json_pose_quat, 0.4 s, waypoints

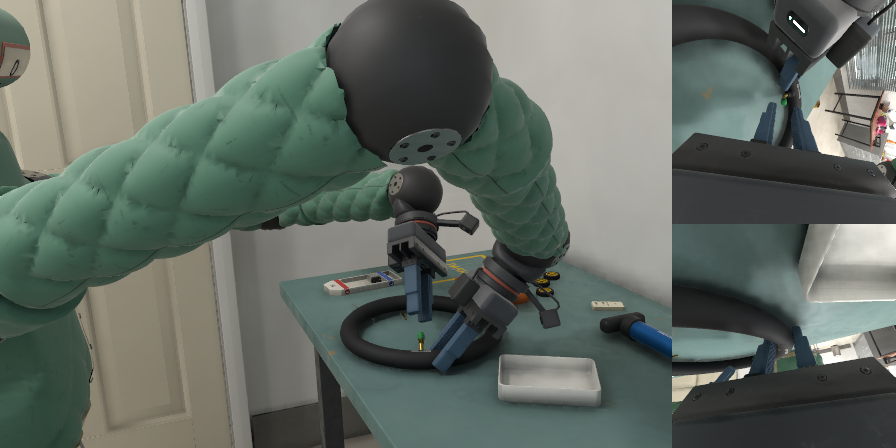R 656 -202 17, -62 14 -77, -22 -98 0, 24. L 658 -127 59, -27 -65 -71, -66 -41 63, 22. Camera 297 -999 426, 26 94 -24, 96 -28 -6
{"right": {"position": [0.656, -0.202, 0.017], "rotation": [0.038, -0.935, 0.103, 0.338], "gripper": 0.024}, "left": {"position": [0.658, -0.127, 0.059], "rotation": [0.382, 0.838, -0.388, 0.014], "gripper": 0.022}}

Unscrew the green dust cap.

{"right": {"position": [0.656, -0.202, 0.018], "gripper": 0.000}, "left": {"position": [0.649, -0.151, 0.035], "rotation": [0.382, 0.841, -0.382, 0.015]}}
